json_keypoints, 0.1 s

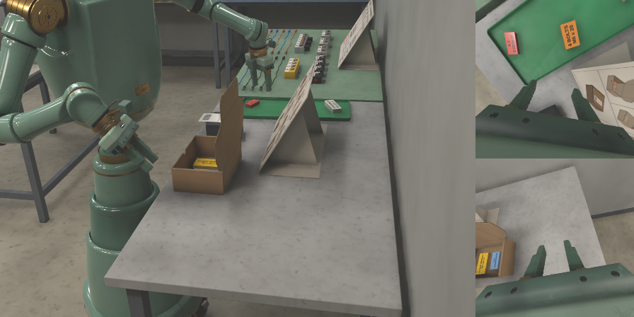R 406 -291 226, 62 28 -74, 39 -92 -3, 36. L 266 519 144, 3 10 -99, 93 -37 -1, 69. Base. Camera 1200 -1146 805, -48 75 -45, 85 52 -4
{"right": {"points": [331.5, -324.1, 314.6, 394.7, -264.8, 227.0, 416.4, -316.5, 225.6]}, "left": {"points": [262.5, 506.4, 263.6, 307.0, 502.0, 143.7, 224.3, 535.1, 144.9]}, "base": [0.0, 0.0, 0.000]}

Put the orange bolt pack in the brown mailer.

{"right": {"points": [332.1, -324.3, 314.4, 395.3, -265.1, 226.7, 417.0, -316.8, 225.4]}, "left": {"points": [292.5, 557.4, 243.3, 338.1, 569.7, 124.3, 249.6, 579.8, 124.8]}, "base": [0.1, 0.1, 0.000]}
